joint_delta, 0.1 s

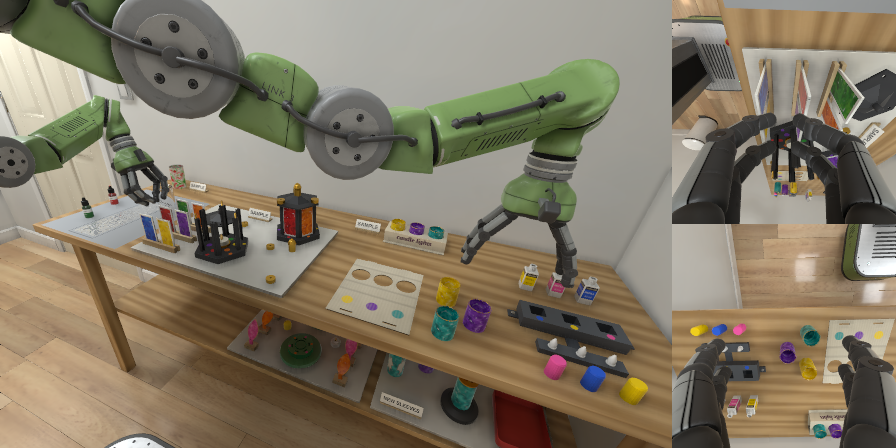R joints 58 66 -10 49 131 132 -16, 413 -719 232, 0 0 -100, 0 100 0, 126, tips 18 -74 147, 18 74 147, -18 74 147, -18 -74 147. L joints 16 -13 60 60 148 146 -66, 479 201 152, 0 -43 -90, 100 0 0, 17, tips 18 17 147, 18 -17 147, -18 -17 147, -18 17 147. Torso joints 790. Base. Camera -96 -588 499, 84 31 -44, 37 -93 4

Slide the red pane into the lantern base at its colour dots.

R500499500501499501499500 L498515491492503495503501t500500500i500500500m500500500r500500500 B500500500
